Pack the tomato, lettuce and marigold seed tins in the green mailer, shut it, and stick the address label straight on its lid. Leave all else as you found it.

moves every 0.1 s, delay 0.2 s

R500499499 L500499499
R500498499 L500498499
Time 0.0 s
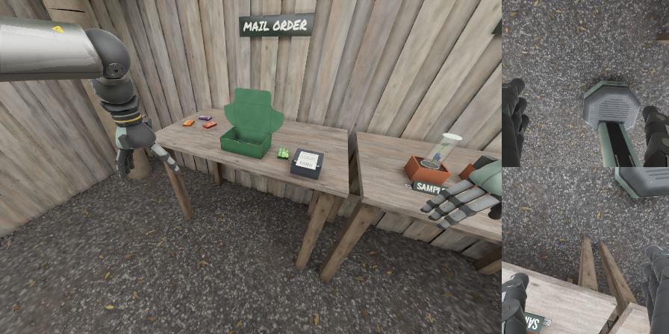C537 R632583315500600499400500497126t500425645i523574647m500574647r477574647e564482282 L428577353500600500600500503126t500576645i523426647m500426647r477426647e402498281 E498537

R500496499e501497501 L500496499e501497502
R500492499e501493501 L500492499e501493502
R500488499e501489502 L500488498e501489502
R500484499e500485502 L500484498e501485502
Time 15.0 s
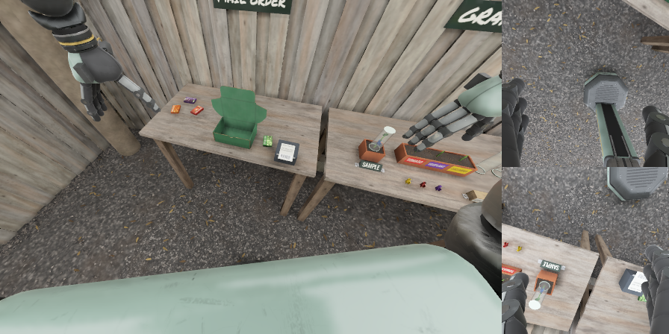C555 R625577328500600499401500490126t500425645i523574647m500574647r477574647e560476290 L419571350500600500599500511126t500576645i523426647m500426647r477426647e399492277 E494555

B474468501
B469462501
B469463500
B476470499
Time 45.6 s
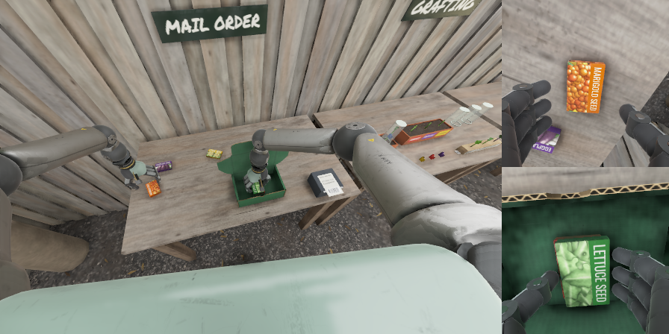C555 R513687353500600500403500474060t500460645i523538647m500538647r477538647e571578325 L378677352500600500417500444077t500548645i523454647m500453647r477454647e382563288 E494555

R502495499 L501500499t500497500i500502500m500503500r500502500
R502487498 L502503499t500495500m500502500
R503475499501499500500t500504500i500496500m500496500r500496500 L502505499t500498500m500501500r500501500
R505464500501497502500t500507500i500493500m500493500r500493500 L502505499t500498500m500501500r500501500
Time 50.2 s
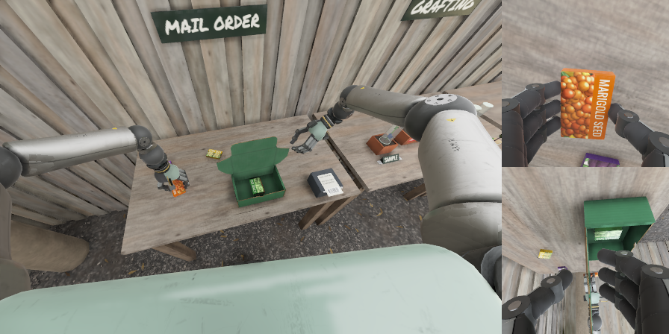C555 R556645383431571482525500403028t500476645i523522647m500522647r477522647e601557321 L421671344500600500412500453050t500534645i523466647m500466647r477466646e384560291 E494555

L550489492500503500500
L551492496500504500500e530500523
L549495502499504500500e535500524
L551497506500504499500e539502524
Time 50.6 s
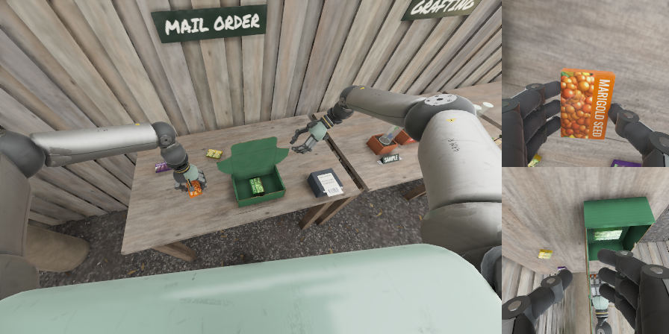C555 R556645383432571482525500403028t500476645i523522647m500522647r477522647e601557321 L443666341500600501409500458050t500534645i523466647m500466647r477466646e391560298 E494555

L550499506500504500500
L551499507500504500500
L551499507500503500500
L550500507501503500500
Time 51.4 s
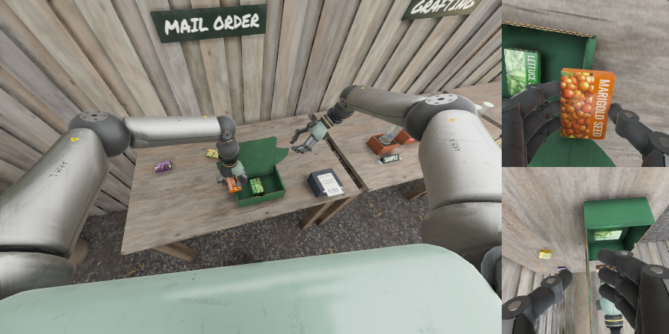C555 R556645382431571482525500403028t500476645i523522647m500522647r477522647e601557321 L485665346500600500405500468050t500534645i523466647m500466647r477466646e427563315 E494555

L540515512501503500500
L529522510501502500500
L517528507501502499500
L507528504
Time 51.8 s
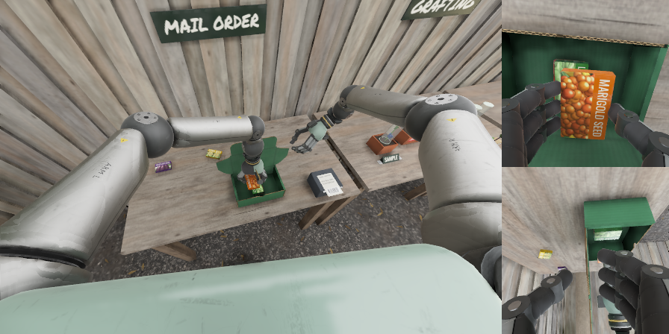C555 R556645382431571482525500403028t500476645i523522647m500522647r477522647e601557321 L508669351500600499404499474050t500534645i523466647m500466647r477466646e450565316 E494555

L501523501
L498514499
L498506498t500485497i500508499m500508499r500508499
L499502498t500494499i500503500m500503500r500503500
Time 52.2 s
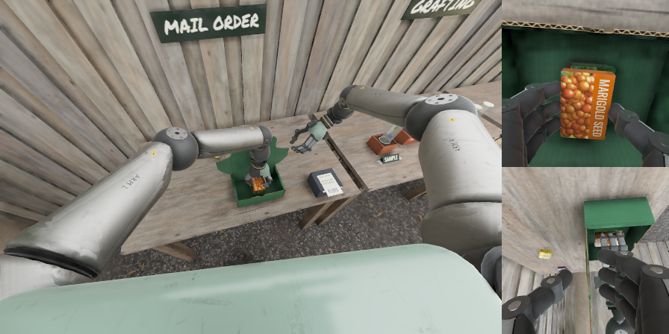C555 R556645382431571482525500403028t500476645i523522647m500522647r477522647e600557321 L513680353500600500403500475050t500534645i523466647m500466647r477466646e460573313 E494555

Lt500501500i500499500m500499500r500499500
L499500498
Li500499500m500499500r500499500
Lt500501500i500499500m500499500r500499500
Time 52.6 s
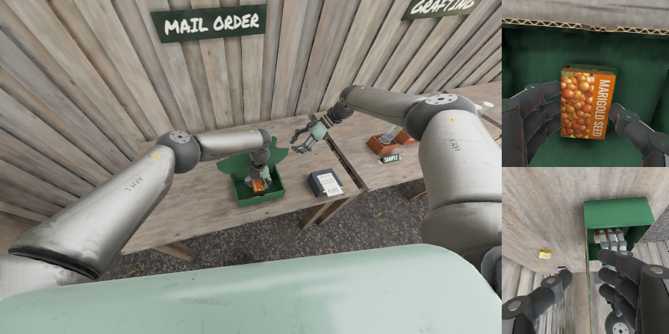C555 R556645383431571482525500403028t500476645i523522647m500522647r477522647e601557321 L513682353500600500403500475052t500536645i523466647m500465647r477465647e461574312 E494555

Lt500502500i500498500m500498500r500498500
Lt500507500i500494500m500494500r500494500
Lt500510500i500492500m500492500r500492500
Lt500507500i500494500m500494500r500494500
L498498498
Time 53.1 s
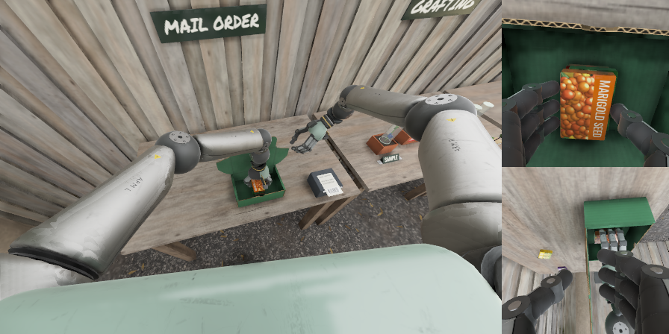C555 R556645382431571482525500403028t500476645i523522647m500522647r477522647e600557321 L513683353500600500403500475060t500539645i523462647m500462647r477462647e461574312 E494555

hold
L498499498
hold
hold
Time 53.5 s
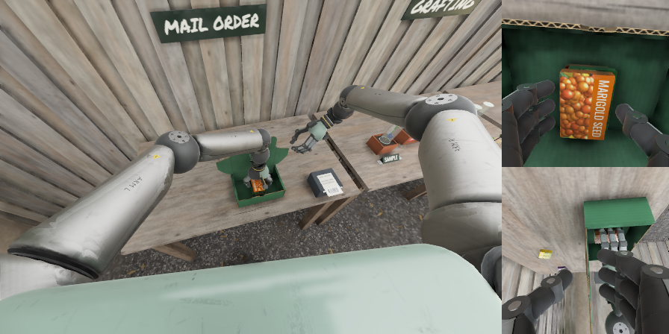C555 R556645383431571482525500403028t500476645i523522647m500522647r477522647e601557321 L513683353500600500403500475069t500544645i523458647m500458647r477457647e461574312 E494555

L499491498
L498483498t500498500i500502500m500502500r500502500
L495472497500503500500t500495500i500505500m500505500r500505500
L491465495501508500500t500491500i500508500m500508500r500509500e483475509
L482463493501516500500t500489500i500511500m500511500r500511500
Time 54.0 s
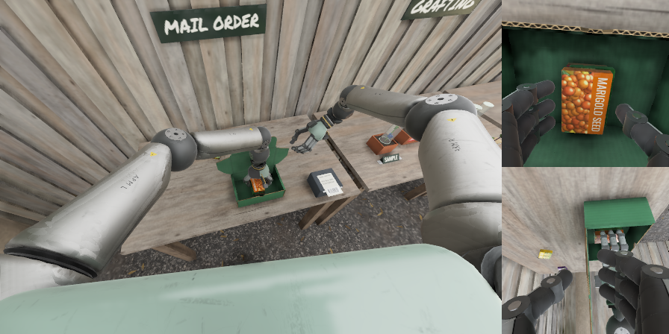C555 R556645382431571482525500403028t500476645i523522647m500522647r477522647e600557321 L513680353500600500403500475069t500544645i523458647m500457647r477457647e459572313 E494555

L474464490501523499500t500488500i500512500m500512500r500512500
L469467488501528499500t500488500i500512500m500512500r500512500
L466468488502531499500t500498500i500501500m500501500r500501500
L466470487502532498500t500494499i500503499m500503499r500503499
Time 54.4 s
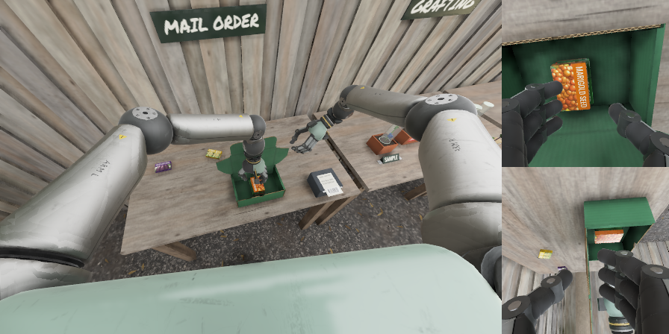C555 R556645382431571482525500403028t500476645i523522647m500522647r477522647e600557321 L506664351501600502400501498049t500534645i523468647m500468647r477468647e445560317 E494555

L466470488502532498500t500499500i500502500m500502500r500502500
L467471490502532499500t500495500i500505500m500505500r500505500e464471491
L467471494502533499500t500496500i500505500m500505500r500504500
L470475504502533499500t500494499i500503499m500503499
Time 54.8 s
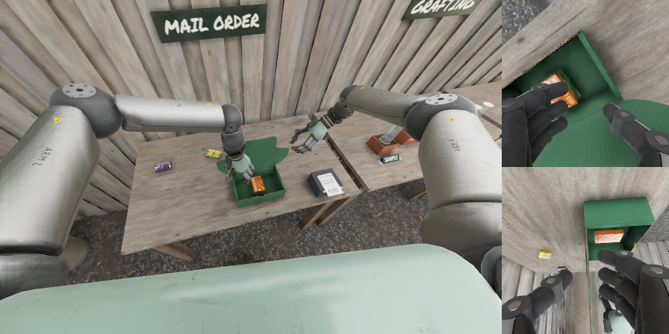C555 R556645382431571482525500403028t500476645i523522647m500522647r477522647e601557321 L494652347505600505408503539039t500529645i523473647m500473647r477473646e425548315 E494555

L472479515502533498500t500499500i500501500m500501500
L476483525502531498500t500498500i500501500m500501500
L478487530502528499500t500494498i500504499m500504499r500504499
L484491524502522499500t500499500i500501500m500501500r500501500
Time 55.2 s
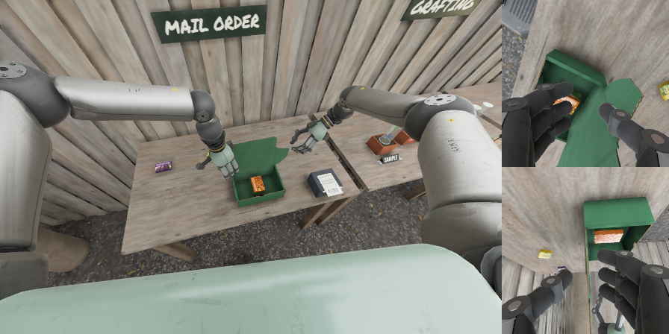C555 R556646383431571482525500403028t500476645i523522647m500522647r477522647e601557321 L479640349510599505443502582029t500524644i523478646m500478646r477477646e412537310 E494555

L490493516502515500500
L495496507501507500500t500502501
Lt500502501
L499500498500500500500
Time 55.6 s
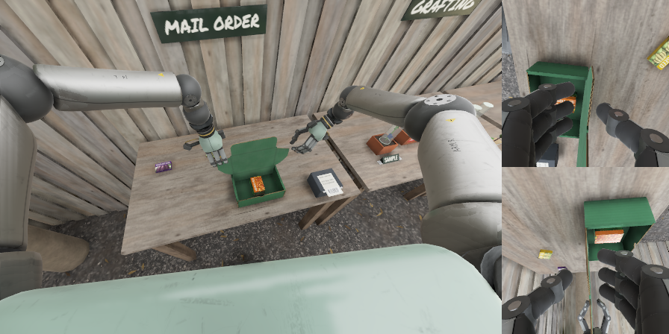C555 R556646382431571482525500403028t500476645i523522647m500522647r477522647e601557321 L472636359513599504473500596025t500522644i523479646m500479646r477479646e411534309 E494555

hold
hold
R497502498 L500503499
R495506497 L502508499
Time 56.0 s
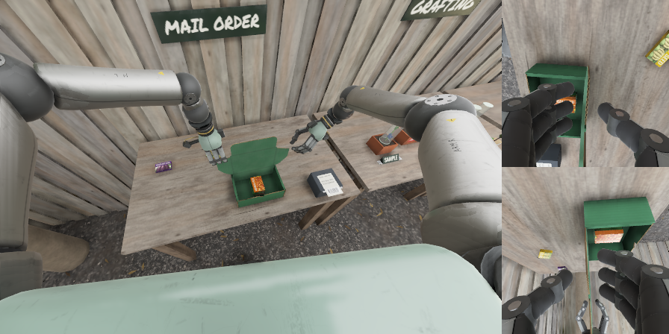C555 R556646383431571482525500403028t500476645i523522647m500522647r477522647e601557321 L472636360513599503475500597027t500523645i523479646m500479646r477478646e411534309 E494555

R492510495 L503514499
R489513494 L503518500
R487513495 L503520500
R487512495t500502500i500498500m500498500r500498500 L503519499t500498500i500501500m500501500r500501500
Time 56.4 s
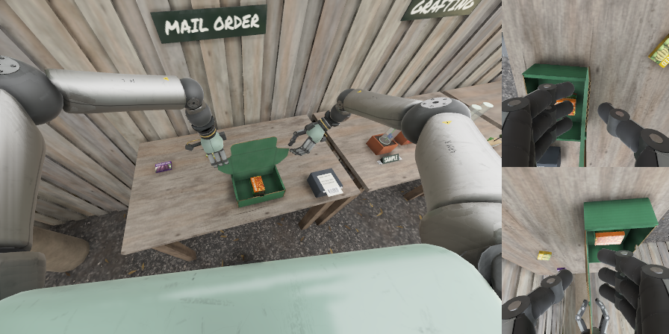C555 R554649382432571482525500403028t500476645i523522647m500522647r477522647e600559321 L473641360513599503475500597027t500523645i523479646m500479646r477478646e412536310 E494555

R490508495t500505500i500495500m500495500r500495500 L501513499t500495500i500504500m500504500r500504500
R493503496i500495500m500495500r500495500 L500507499
R496501497t500505500i500495500m500495500r500495500 L500503499t500495500i500504500m500504500r500504500
R498500498t500505500i500495500m500495500r500495500 L500501498t500495500i500504500m500504500r500504500
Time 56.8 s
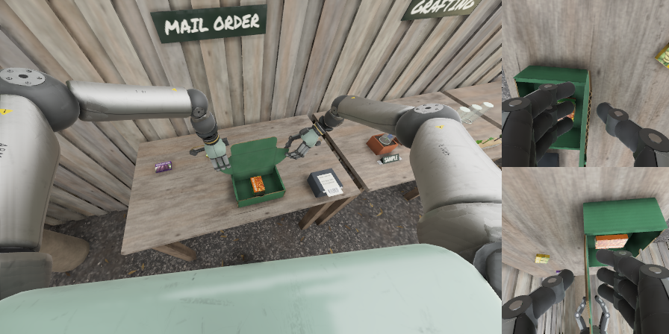C555 R549654380432571482525500403023t500479645i523520647m500520647r477520647e599562321 L474648360513599503475500597023t500521645i523480646m500480646r477480646e414541311 E494555

R499500498t500505500i500495500m500495500r500495500 L499501498t500495500i500504500m500504500r500504500
Rt500505500i500495500m500495500r500495500 Lt500495500i500504500m500504500r500504500
Rt500505500i500495500m500495500r500495500 Lt500495500i500505500m500504500r500504500
Rt500505500i500495500m500495500r500494500 Lt500495500m500504500r500504500
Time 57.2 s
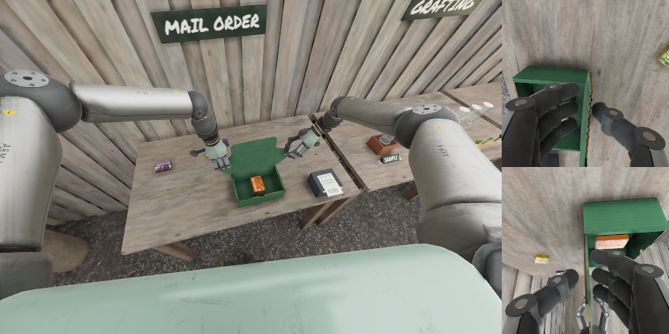C555 R549655380432571482525500403012t500484645i523514647m500514647r477514647e599563321 L474649361513599503475500597013t500516645i523485646m500485646r477485646e415542312 E494555

Rt500505500i500495500m500495500r500494500 Lt500495500i500505500m500504500r500504500
Rt500505500i500495500m500495500r500494500 Lt500497500i500505500m500505500r500505500
R499498498t500505500i500495500m500494500r500495500 Lt500501500i500505500m500505500r500505500
R499498497t500502499i500499499m500499499r500498499 Li500505500m500505500r500505500
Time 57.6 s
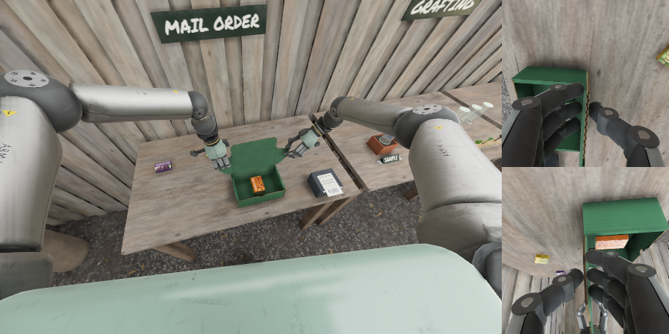C555 R549655380432571482525500403002t500489645i523509647m500509647r477509647e599563321 L474649361513599503475500597004t500511645i523490646m500489646r477489646e415542312 E494555

Rt500505497i500499499m500498498r500497498 Li500500499m500505500r500505500
R498498498t500508495i500498498m500496497r500496497 Lt500495498i500500499m500500499r500500499
Rt500508496 Lt500491497i500502499m500500499r500500499
Rt500508497i500497499m500494498r500495498 L499499499t500488496i500504499m500501499r500501499
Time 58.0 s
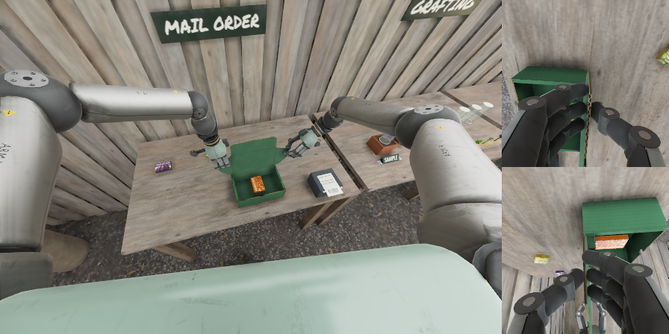C555 R549655380432571482525500403000t500491645i523506646m500508647r477507647e599563321 L474649361513599503475500597001t500513645i523493646m500494647r477494647e415542312 E494555

Rt500507497r500494498 Lt500491497m500503499r500502499
R500499496499503500500 L500499497500497500500i500505498r500503499
R500499493498508500500 L501499495500491500500m500504498r500504498
R500499488496514500500 L503499493501483500500
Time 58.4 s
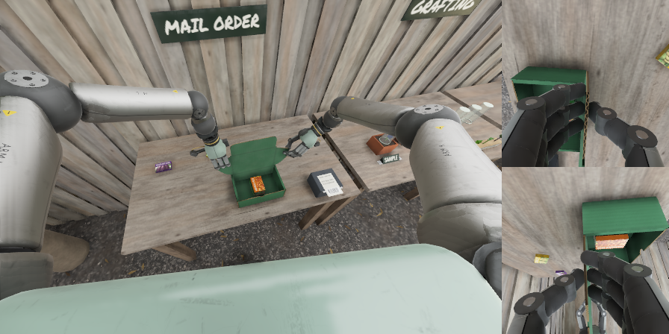C555 R549654380431571482525500403000t500491644i523504645m500508647r477507647e600563321 L474649361513599503474500597000t500509645i523493646m500493646r477493646e415542312 E494555

R499499484494521501500 L505499490501474500500
R497499481493526501500 L507499488500467499500
R495498480492528502500 L510499488500463499500
R491499479492531504500 L511499490501461500500
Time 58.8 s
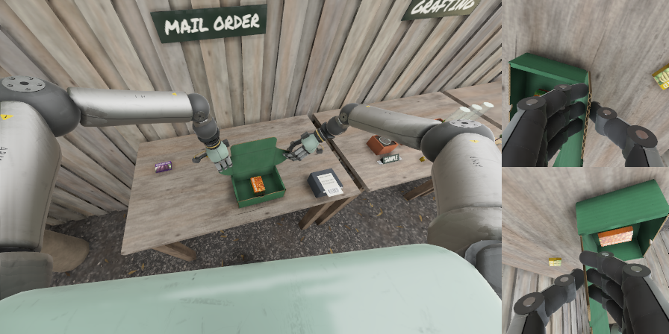C555 R549655375429570495500493400000t500491644i523503645m500507647r477508647e613566312 L475649358511599508446500584000t500510645i523494646m500493646r477492646e413544311 E494555

R488499480492532505500 L512499492501461500500t500492496i500501499m500503499
R487500481493532506500 L513499493500461499500e515506506
R485500482495531507500 L514500495501462499500
R485501483498529508500 L513500496502464498500
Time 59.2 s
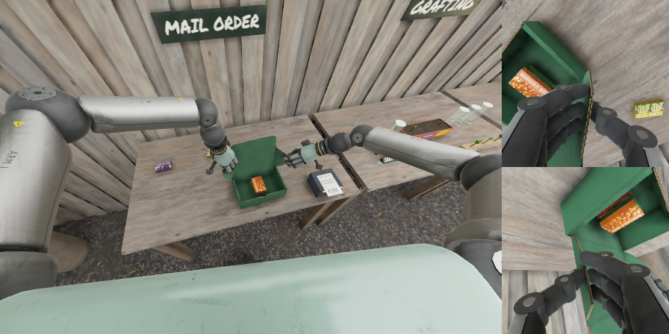C555 R546655368429568521456481412000t500492644i523503645m500508647r477507647e629572295 L479649354505599513409500541000t500510645i523495645m500493646r477492646e414549312 E494555

R485503484501527509500 L512501494504467497500
R488505485506523509500e505513484 L511503491508472495500
R490508484511519509500 L510505488513478493500
R493511484515515509500 L508509485518483491500e489513496
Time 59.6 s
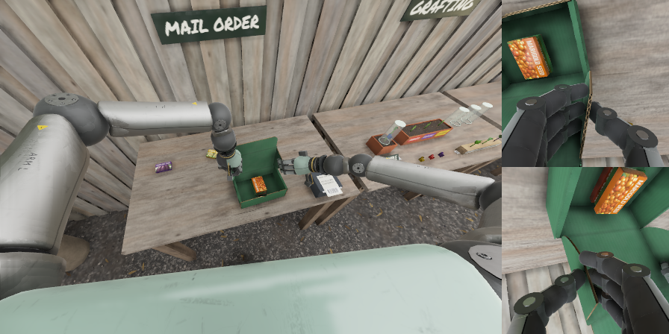C555 R540656363437560549427474437000t500492644i523503645m500508647r477508647e635576283 L485650352501598518400502491000t500510645i523494645m500493646r477492646e419553314 E494555

R496514484518511508500 L507512482521490490500
R500516486519507506500 L505515480522497490500
R502517488520502504500t500505498m500493497r500493497 L504517480522504491500
R503515491519498503500 L501517482520508494500t500497499m500502499r500503499
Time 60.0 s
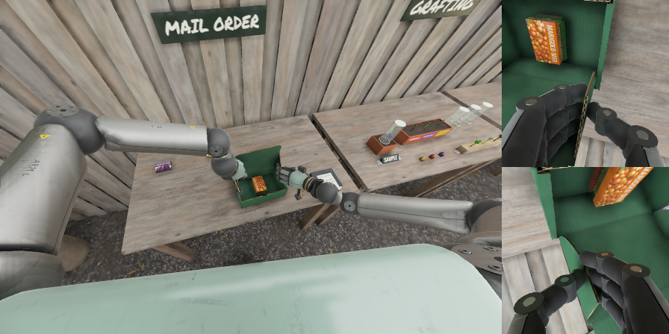C555 R538660357443540572418476448000t500492644i523503645m500508647r477508648e634585277 L489653347507589545406521473000t500509644i523494645m500493646r477491646e415558313 E494555

R503510493514496501500 L498513486515509498500t500501500i500501500m500501500r500500501
R504508495511496500500 L497512488511510500500i500501499m500500499r500499500e486498494
R504506496510495499500 L496510491509511501500t500501500i500500499m500500499e493489499
R504506496508494498500 L495507493507510501500t500501500i500499499m500499499r500500499e499487502
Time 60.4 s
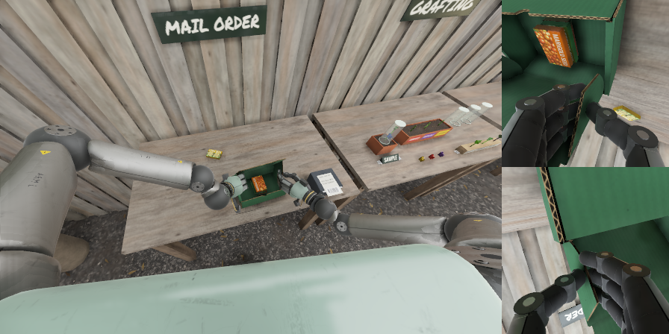C555 R540665354440521577420486442000t500492644i523503645m500508647r477508647e630596274 L490657342517575564406532488000t500509644i523493646m500492647r477490647e406566308 E494555

R503504497505495498500 L495503495505508502500t500502500i500499500m500499500r500499500e501491502
Lt500506500i500496499m500495500r500495499e501497501
R499501498 Lt500510501i500491500m500490500r500492500
R499501498500500500500 L498500499t500510501i500488500m500489500r500492500
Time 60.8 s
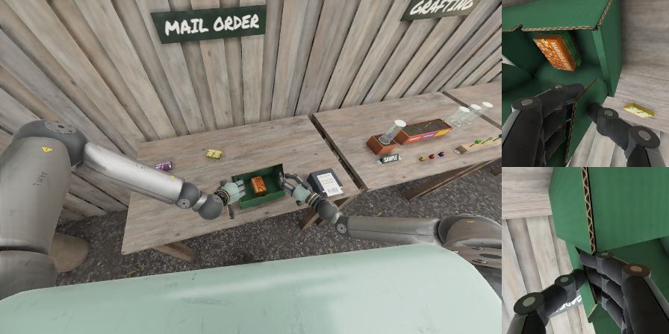C555 R542667353435513575424495435000t500492644i523503645m500508647r477508648e628599274 L489660339525568569405531504003t500511644i523490646m500490646r477489647e405562307 E494555

Li500491501m500493501
Rr500492496 Li500496501m500498500r500497500
Li500500501
hold
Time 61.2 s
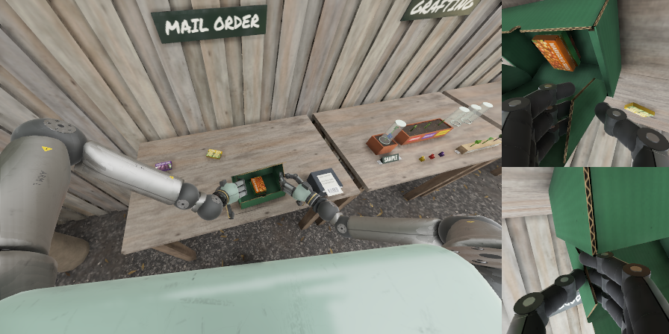C555 R542667353434513574425495434000t500492644i523503645m500508647r477508648e628599274 L489661339525568569405530505024t500521645i523479646m500479647r477481647e405561308 E494555

L500500500i500501500
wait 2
L499499499
hold
R499500499
L501497495e497503498
L504493490500499500500e493509495
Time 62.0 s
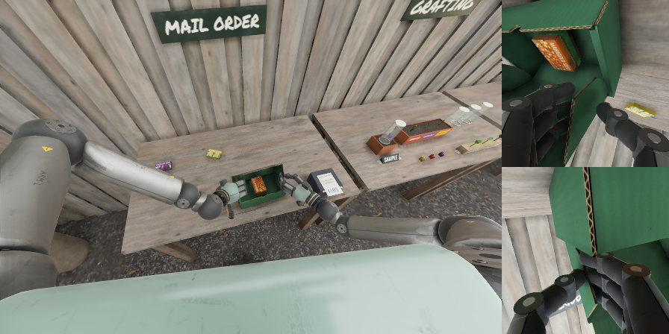C555 R542667353434513574425495434000t500492644i523503645m500508647r477508647e628599274 L489661340525568569405530505024t500522645i523480647m500480646r477480647e405562308 E494555

L507487482e491516491
Rt500504499m500493497 L511482477501499501500e491519492
L516475476501505502500e492515492
L522468479501513504500t500501500i500499500m500499500r500499500e491514491
